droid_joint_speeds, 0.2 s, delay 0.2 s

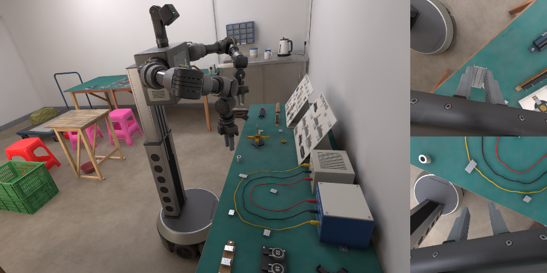R joints 97 51 -116 124 -71 -7 -54, 414 -332 218, 0 0 -100, 56 -83 0, 33. L joints 90 49 -113 121 -70 -12 100, 414 320 182, 1 0 -100, 86 50 0, 21. Torso joints 876. Base. Camera 573 -1269 780, -25 85 -46, 97 21 -13

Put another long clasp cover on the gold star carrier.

[0.01, 0.06, -0.01, 0.07, 0.00, -0.03, 0.00, 0.70, 0.02, -0.01, 0.00, 0.09, -0.03, -0.03, 0.10, 1.00, 0.000, 0.001, 0.000, -0.56]
